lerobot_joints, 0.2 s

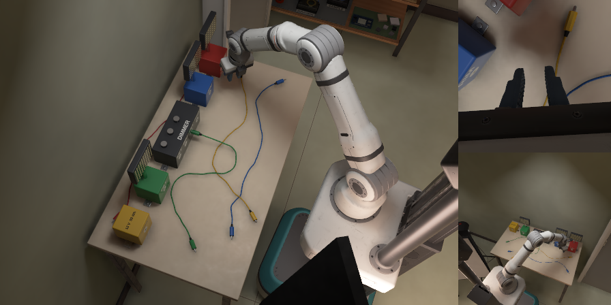R joints 26 42 92 -4 37 16, 616 -277 95, 12 -10 -99, -63 -78 0, 25. Torso joints 523. Base. Camera 228 683 1416, 18 -44 -88, -90 -43 3
{"j1.pos": 25.7, "j2.pos": 41.8, "j3.pos": 92.3, "j4.pos": -3.7, "j5.pos": 37.1, "j6.pos": 16.0, "grip.pos": 23, "t1.pos": 522.9, "forward.pos": 0.0, "left.pos": 0.0, "turn_left.pos": 0.0}

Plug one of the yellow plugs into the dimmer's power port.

{"j1.pos": 29.3, "j2.pos": 45.8, "j3.pos": 86.2, "j4.pos": -5.5, "j5.pos": 39.3, "j6.pos": 23.6, "grip.pos": 23, "t1.pos": 522.8, "forward.pos": 0.0, "left.pos": 0.0, "turn_left.pos": 0.0}
